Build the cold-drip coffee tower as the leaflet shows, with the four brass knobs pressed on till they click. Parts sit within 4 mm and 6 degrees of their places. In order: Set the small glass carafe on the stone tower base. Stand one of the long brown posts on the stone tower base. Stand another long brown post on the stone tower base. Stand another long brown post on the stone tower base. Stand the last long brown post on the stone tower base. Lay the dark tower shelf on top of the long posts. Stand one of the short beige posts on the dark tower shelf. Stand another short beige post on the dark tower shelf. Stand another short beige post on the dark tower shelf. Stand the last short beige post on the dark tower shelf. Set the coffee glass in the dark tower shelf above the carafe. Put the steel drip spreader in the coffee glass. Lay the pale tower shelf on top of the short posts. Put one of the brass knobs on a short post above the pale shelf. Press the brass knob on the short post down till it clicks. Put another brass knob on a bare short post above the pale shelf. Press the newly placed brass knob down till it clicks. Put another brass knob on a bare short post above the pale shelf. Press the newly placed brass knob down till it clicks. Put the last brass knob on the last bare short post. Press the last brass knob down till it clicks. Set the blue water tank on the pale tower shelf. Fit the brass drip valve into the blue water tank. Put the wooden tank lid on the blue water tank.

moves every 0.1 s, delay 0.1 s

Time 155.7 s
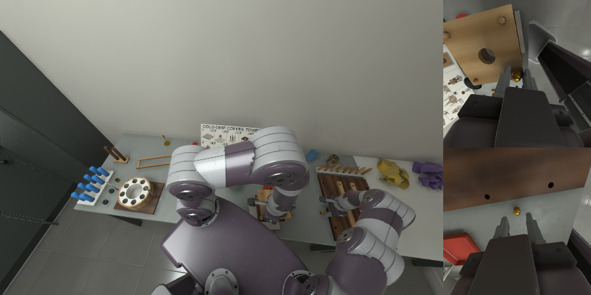C555 R646728302500600500489500401037e615616276 L547680286501600501464501407029e521558285 E539554

L498498499
L497492500
L496486501499500501500
L496484501
L496487501
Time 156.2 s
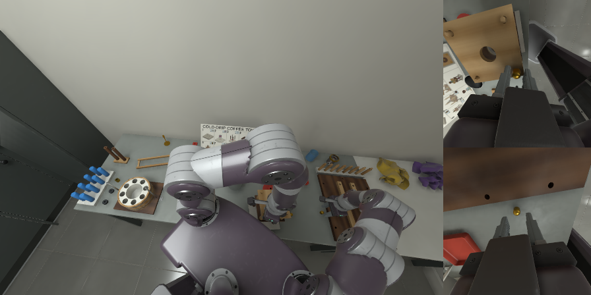C555 R646728302500600500489500401037e615616276 L547677286500600500464500407029e519556285 E539554

L497493501
L498497500
hold
L499499500500500500472
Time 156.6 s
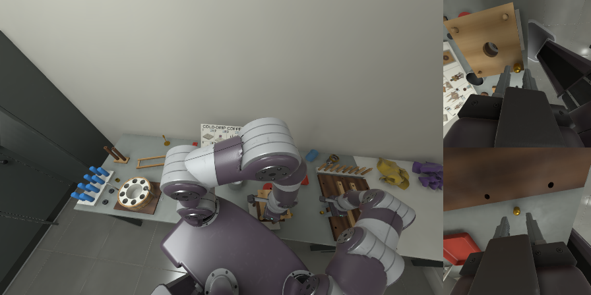C555 R647728302500600500489500401037e615616276 L546674287500600500464500407029e517553285 E539554

L499500500
hold
hold
hold
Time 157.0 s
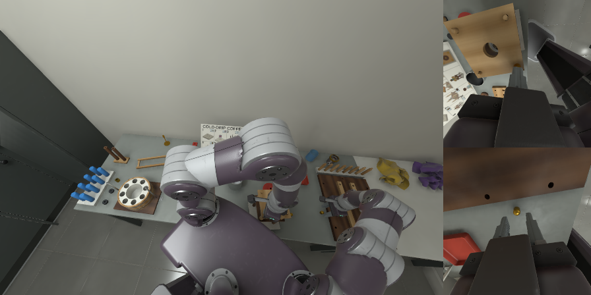C555 R646728302500600500489500401037e615616276 L546674287500600500464500407000e517554285 E539554

L498504499
L498508500
L499509500
L498510500
L498513500
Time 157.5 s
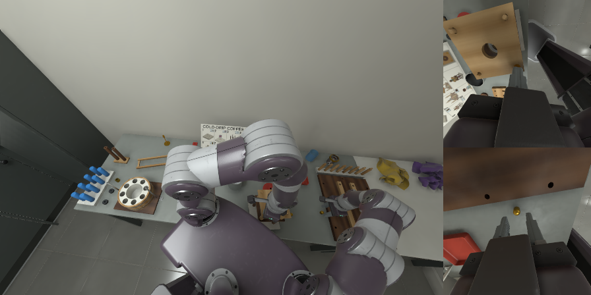C555 R647728303500600500489500401037e616616276 L546675287500600500464500407000e518555285 E539554

L497514500
L497515500
hold
hold
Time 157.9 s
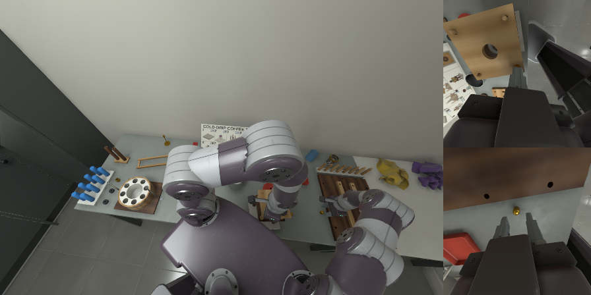C555 R647728303500600500489500401037e616616277 L547676287501600500464500407000e519555286 E539554

hold
R502506501 L496506501
R503514502 L496497501
R502519501 L498488500
R500518500 L499480501500500500510
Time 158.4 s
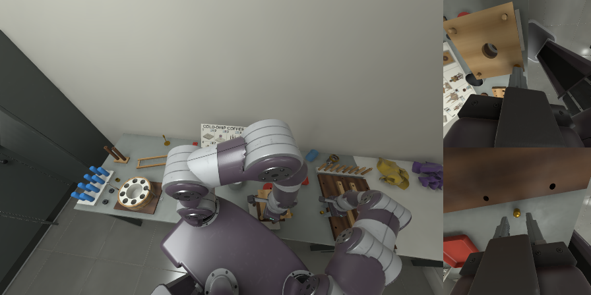C555 R647731303500600500489500401037e615619276 L546675287500600500464500407000e518554286 E539554

R498515499 L495482507500496500506
R498511499500501499462 L492489515500491500500
R499506500 L489496525500486500507
R499501500500500500500 L488501532500483500510
